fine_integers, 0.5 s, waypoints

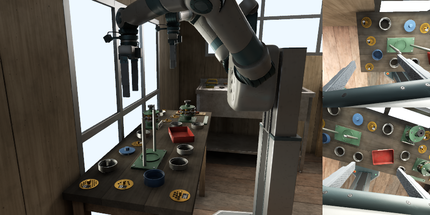R 420 -137 1247, 0 0 -100, 0 -100 0, 128. L 548 324 1179, 0 0 -100, 0 -100 0, 128. Base. Camera 324 1200 1323, 12 -97 -23, -99 -12 -1
41981,-13707,124716,-31401,7,40,12800,54799,32383,117922,31404,14,-30,12800,0,0,0

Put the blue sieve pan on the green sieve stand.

43390,-20559,118307,-31351,2034,74,12800,52344,32538,107928,31407,12,-28,12800,-14,-9,-1
